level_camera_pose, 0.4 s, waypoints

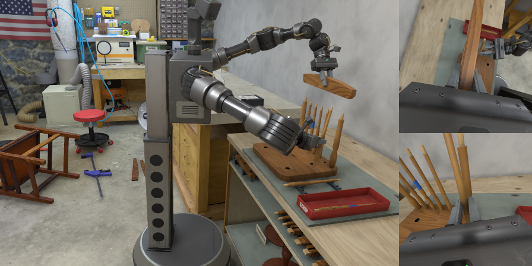R 545 492 1202, 87 26 42, 45 -8 -89, 15. L 601 272 1366, 12 83 -54, -98 0 -22, 24. Base. Camera 680, 1 36 93, 100 -2 0
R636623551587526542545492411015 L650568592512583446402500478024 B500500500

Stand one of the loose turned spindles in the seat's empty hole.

R645625565590503544544498410000 L650568592512583446402500478000
